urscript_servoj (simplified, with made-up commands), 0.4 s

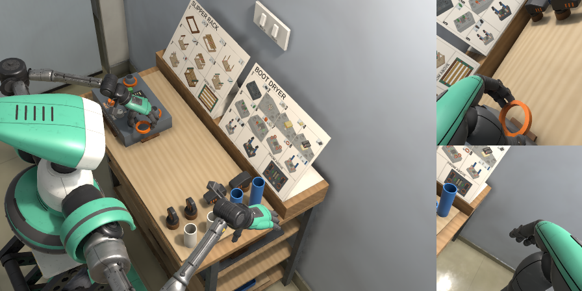R joints 57 105 -21 115 100 -74 20, 431 -412 1105, 0 0 -100, 100 0 0, 96, tips 15 -12 123, 21 106 124, 4 106 125, -13 107 122, -28 104 102. L joints 125 94 -119 134 78 -51 14, 422 253 899, 0 -1 -100, -87 50 -1, 50, tips 15 -14 124, 24 -79 125, 6 -79 125, -10 -42 56, -22 -42 51. Torso joints 203. Base. Camera -104 -943 2378, 38 51 -77, 84 -54 5
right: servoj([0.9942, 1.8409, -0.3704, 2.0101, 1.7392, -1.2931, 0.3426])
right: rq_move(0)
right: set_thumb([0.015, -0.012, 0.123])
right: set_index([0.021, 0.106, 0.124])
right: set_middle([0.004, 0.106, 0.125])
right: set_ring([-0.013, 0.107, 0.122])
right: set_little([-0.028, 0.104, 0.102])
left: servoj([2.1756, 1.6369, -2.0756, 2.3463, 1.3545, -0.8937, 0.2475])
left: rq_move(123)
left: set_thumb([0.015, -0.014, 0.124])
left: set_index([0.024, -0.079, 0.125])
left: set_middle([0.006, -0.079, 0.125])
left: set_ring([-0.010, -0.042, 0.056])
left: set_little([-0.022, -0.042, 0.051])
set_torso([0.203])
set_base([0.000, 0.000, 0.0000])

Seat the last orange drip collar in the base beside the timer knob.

right: servoj([0.9948, 1.8405, -0.3645, 2.0087, 1.7398, -1.2978, 0.3421])
left: servoj([2.2166, 1.8217, -2.0577, 2.2566, 1.5178, -0.9720, -0.0788])
left: rq_move(162)
left: set_thumb([0.016, -0.036, 0.121])
left: set_index([0.022, -0.067, 0.123])
left: set_middle([0.006, -0.069, 0.123])
left: set_ring([-0.010, -0.043, 0.056])
left: set_little([-0.021, -0.041, 0.052])
set_torso([0.202])
set_base([0.000, 0.000, 0.0001])
